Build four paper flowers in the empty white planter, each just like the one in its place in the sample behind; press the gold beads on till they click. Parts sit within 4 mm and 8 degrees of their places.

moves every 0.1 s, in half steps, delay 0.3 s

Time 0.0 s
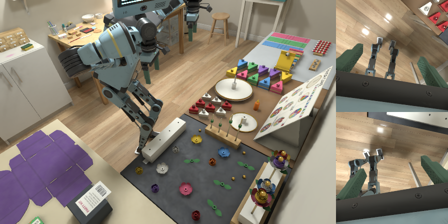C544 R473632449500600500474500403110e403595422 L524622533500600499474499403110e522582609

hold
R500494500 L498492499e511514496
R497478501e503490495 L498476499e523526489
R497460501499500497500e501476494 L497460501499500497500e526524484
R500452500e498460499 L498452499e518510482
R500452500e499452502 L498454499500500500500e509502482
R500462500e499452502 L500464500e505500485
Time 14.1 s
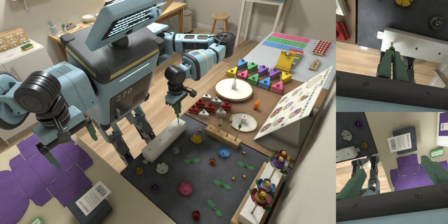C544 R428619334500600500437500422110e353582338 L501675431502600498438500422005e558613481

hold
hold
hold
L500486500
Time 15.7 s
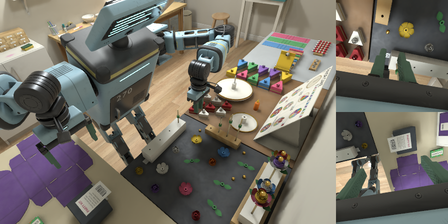C544 R428619334500600500437500422110e353582338 L527665424501600499438500422024e560609493

L566506482
L544504487
L526502491
L512502495
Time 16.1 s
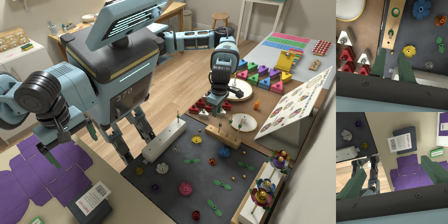C544 R429619334500600500437500422110e353582338 L547667419500600500438500422024e560611494

hold
hold
hold
hold
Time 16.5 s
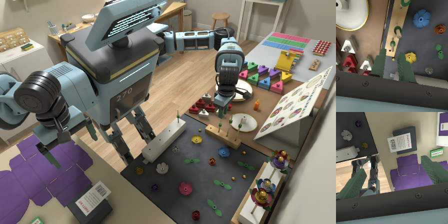C544 R428619334500600500437500422110e353582338 L552668417500600500438500422024e560612493

hold
L499498498e499492496
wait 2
L500502500
hold
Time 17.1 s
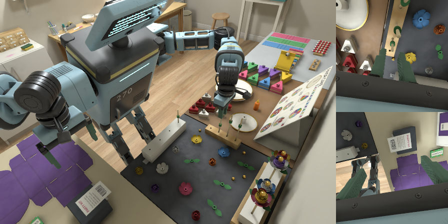C544 R428619334500600500437500422110e353582338 L552667417500600499438500422024e560611493

L500502500
L500510500
L500522500500500500493
L500536500
L500544500
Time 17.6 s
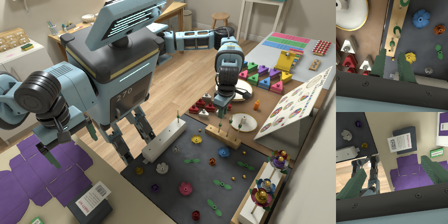C544 R428619334500600500437500422110e353582338 L552668417500600499438500422024e560611493

L500536500
L500522500
L500510500
L500504500
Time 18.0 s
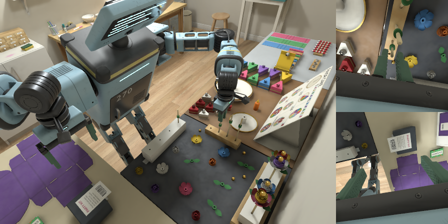C544 R428619334500600500437500422110e353582338 L552675417500600500438500422017e560614493

hold
L500500500500500500489
hold
hold
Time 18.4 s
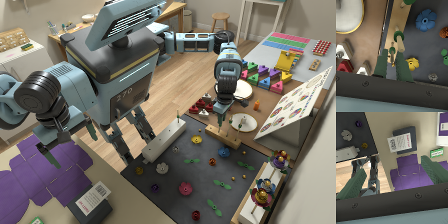C544 R428619334500600500437500422110e353582338 L552678417500600499438500422017e560616493

hold
hold
hold
hold
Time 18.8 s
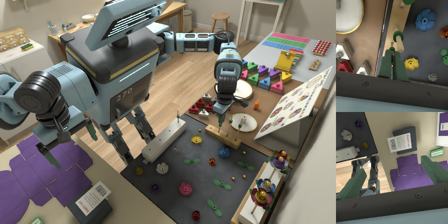C544 R428619334500600500437500422110e353582338 L552678417500600499438499422005e560616493

L501484502
L500464500
L496448498502500499500
L485444497
L453454490e498472481
L421470482e495474465
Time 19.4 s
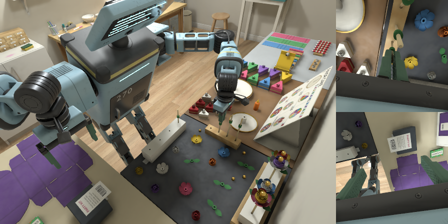C544 R428619334500600500437500422110e353582338 L552674417500600499438499422005e560615493

L401484478
L393492477
L390500476
L390500476
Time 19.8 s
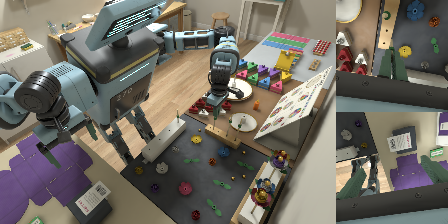C544 R428619334500600500437500422110e354582338 L542664415501600500438500422005e560609489

L390498476
L390498476e472488425
L390498476
L394498478
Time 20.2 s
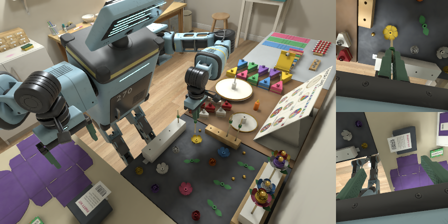C544 R428619334500600500437500422110e354582338 L518664409501600500438501422005e557608475

L404500481
L419500484
L443500487
L465498492
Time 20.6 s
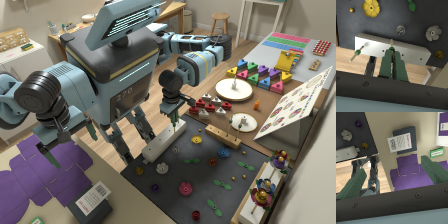C544 R428619334500600500437500422110e353582338 L497663405501600500438501422005e549606457

L485498497
hold
hold
hold
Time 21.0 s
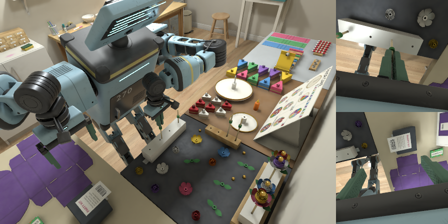C544 R428619334500600500437500422110e353582338 L481663401501600501438501422005e542605447

L495506504497500500500
L491510508
L492510509499500498500
L497508505499500498500
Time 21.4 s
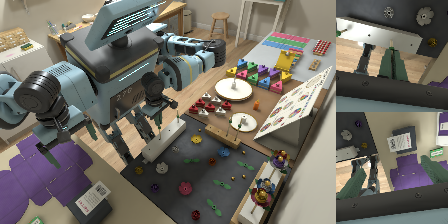C544 R428619334500600500437500422110e353582338 L480663401501600500438500422005e541605446

L498508501499500498500
L500510500
L500514500
L500516500
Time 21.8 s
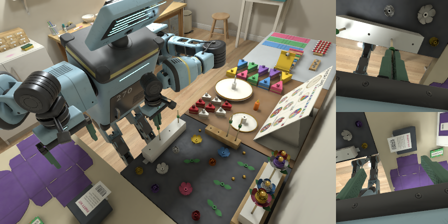C544 R428619334500600500437500422110e353582338 L479665403501600499438500422005e541606446

L500510500
hold
hold
L500510500
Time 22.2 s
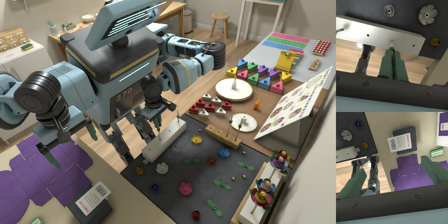C544 R428619334500600500437500422110e353582338 L479668403502600499438500422005e541608446

L500520500
L500524500
L500524500e502506499
L500518500
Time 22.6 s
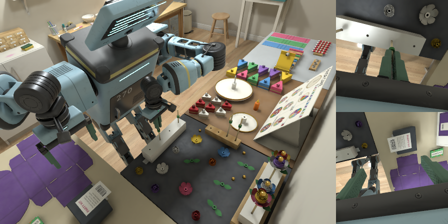C544 R428619334500600500437500422110e353582338 L479670403502600499438500422005e541608446

L500512500
L500506500
L500504500500500500512
L500502500
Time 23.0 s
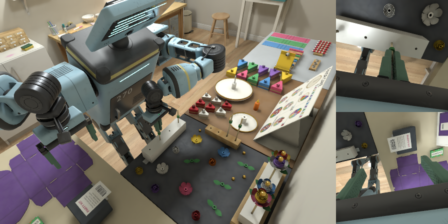C544 R428619334500600500437500422110e354583338 L479674403502600499438500422005e541610445

hold
hold
hold
hold
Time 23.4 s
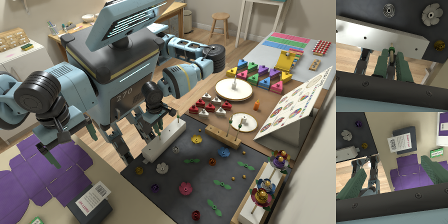C544 R428619334500600500437500422110e354582338 L479675403502600499438500422017e541611445

hold
L500484500
L502468499
L507454499
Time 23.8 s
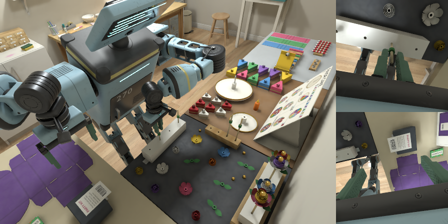C544 R428619334500600500437500422110e354582338 L479675403502600499438500422017e541611445

L520448502
L551454505
L580468506501500502507
L600480508
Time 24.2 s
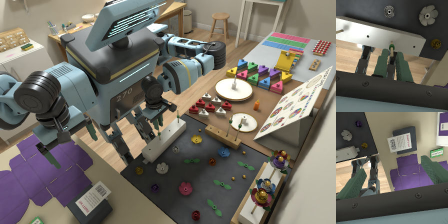C544 R428619334500600500437500422110e354582338 L480667403502600498438500422017e542608446

L606486509
L606490509
L607492508
L607492508502500499500e522496562
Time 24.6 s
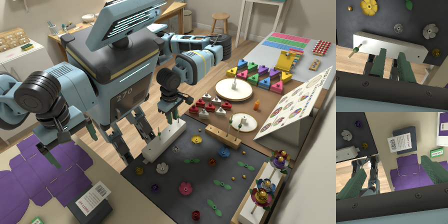C544 R429619334500600500437500422110e354582338 L498661404501600499438499422024e549605458

L607492508
L606490509
L606492509501500502500
L607490508
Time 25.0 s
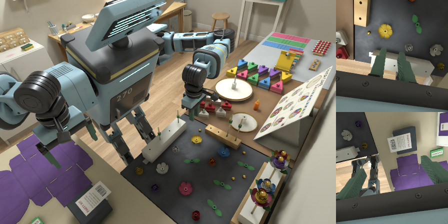C544 R428619334500600500437500422110e353582338 L522659406501600499438500422024e556605473

L604492507
L592492508502500499500
L575494506
L552496504
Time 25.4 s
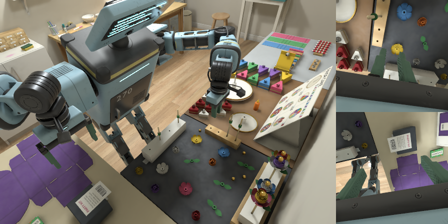C544 R428619334500600500437500422110e353582338 L542657408500600499438499422024e559606483

L531498503
L514498501
hold
L500500500
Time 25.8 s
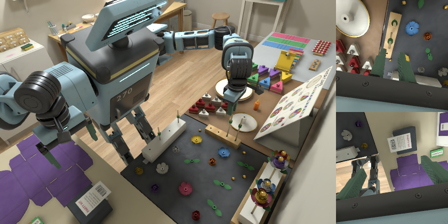C544 R428619334500600500437500422110e354582338 L559655410500600500438500422024e559607486

hold
L500502500
L500510500
L503522500500500500493
L503536500
L501542502e501512502
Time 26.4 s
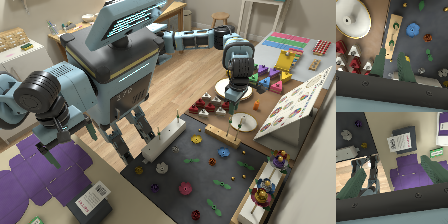C544 R428619334500600500437500422110e354582338 L561655410500600500438500422024e559607486

L500536500
L500522500
L500512500
hold
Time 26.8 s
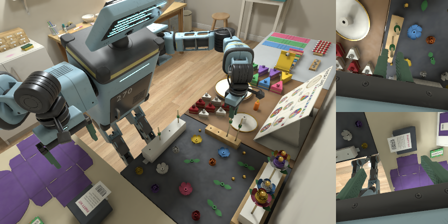C544 R428619334500600500437500422110e354582338 L561662410500600500438500422017e559609486

L500500500
L500498500500500500489
hold
hold
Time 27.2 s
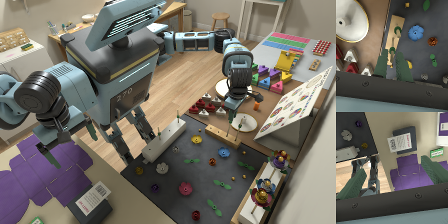C544 R428619334500600500437500422110e354582338 L561665410500600500438500422017e559611486

hold
hold
hold
L501486502
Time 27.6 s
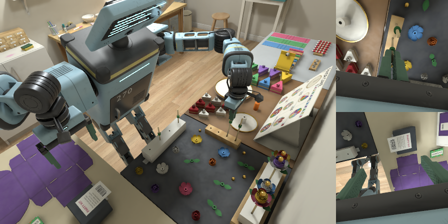C544 R428619334500600500437500422110e353582338 L561665410500600500438500422005e559611486

L500468500
L497450500
L488444502
L457454504
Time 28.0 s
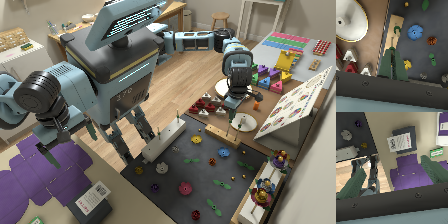C544 R428619334500600500437500422110e353582338 L561664410500600499438499422005e559610487

L424468505
L404482506
L395492508e495482488
L391498509
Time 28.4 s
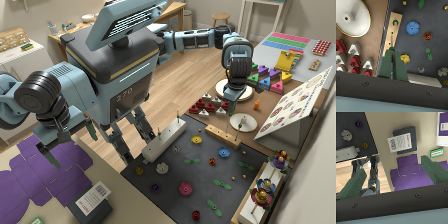C544 R429619334500600500437500422110e354582338 L557653410500600500438500422005e559605487

L391498509
L393498508
L393500508
L393500508
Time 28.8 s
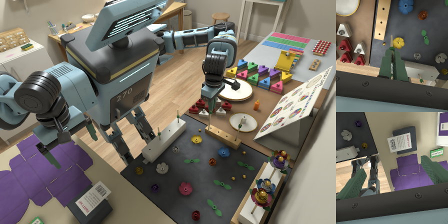C544 R428619334500600500437500422110e354582338 L535651412501600500438500422005e558602484

L395498508e481482448
L407498509e479482450
L421500508e478482454
L444500504e482488466
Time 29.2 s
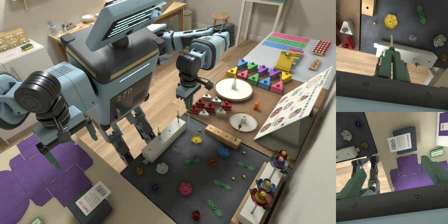C544 R428619334500600500437500422110e354582338 L511651414501600500438501422005e556600475

L467496501498500501500e490492482
L486502501
hold
hold
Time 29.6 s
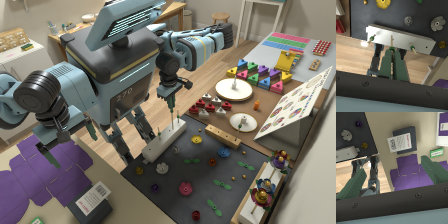C544 R428619334500600500437500422110e353582338 L493650415501600500438501422005e551596465

hold
L495506504499500498500
L489508509
L489510509497500497500
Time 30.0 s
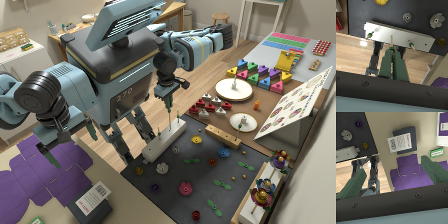C544 R428619334500600500437500422110e354582338 L492650415500600500438500422005e551596464

L494510505
L498508501
L500508500
L500512500
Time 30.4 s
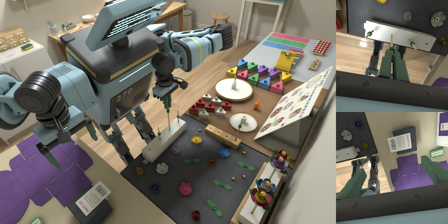C544 R428619334500600500437500422110e354582338 L490652417502600499438500422005e550596463

L500516500
L500512500
hold
hold
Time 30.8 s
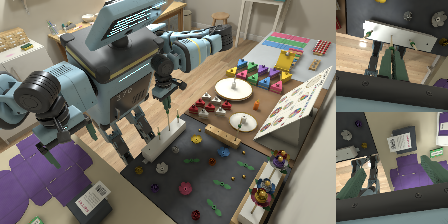C544 R428619334500600500437500422110e354582338 L490654417502600499438500422005e550597463

hold
L500510500
L500520500
L500524500
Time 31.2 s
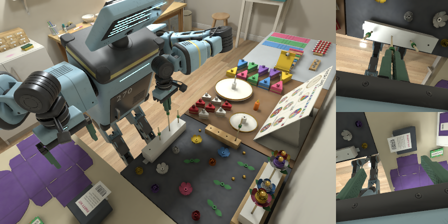C544 R428619334500600500437500422110e354582338 L490656417502600499438500422005e550598463

L500522500
L500518500
L500514500
L500508500
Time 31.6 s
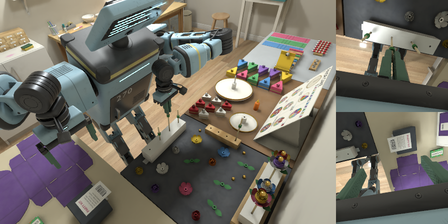C544 R428619334500600500437500422110e354582338 L490660417502600499438500422005e551600462

L500504500498500501512
hold
L500500500500500500500
hold
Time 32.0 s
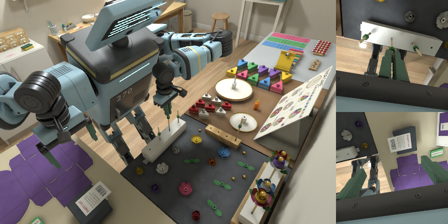C544 R428619334500600500437500422110e354582338 L490662417502600498438500422005e551602462

hold
hold
L500498500
L500484500
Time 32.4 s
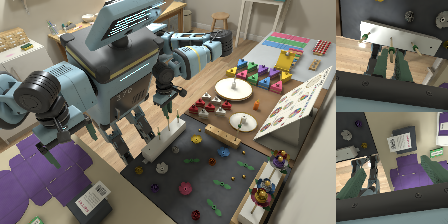C544 R428619334500600500437500422110e354582338 L490663417502600498438500422017e551602462

L500470500
L507458499
L519452498
L548462492e509482534
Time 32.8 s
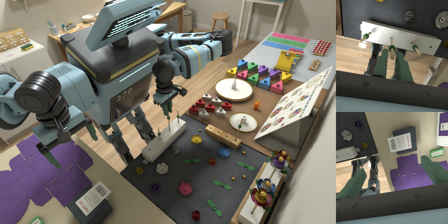C544 R428619334500600500437500422110e354582338 L490660417502600498438500422017e551602462

L578478485503500500507e518494547
L597494483
L603504483
L604506482
